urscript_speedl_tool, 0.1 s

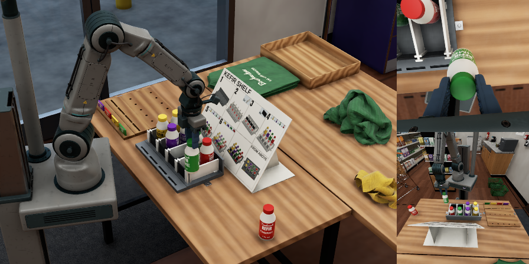R -25 1235 1693, 0 100 0, 52 0 -86, 32. Base. Camera 1438, 0 58 82, 100 0 0

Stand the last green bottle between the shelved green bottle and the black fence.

speedl(in_tool([0.068, -0.212, -0.056, 0.00, 0.00, 0.00]), a=5)
rq_move(203)
set_base([0.000, 0.000, 0.00])
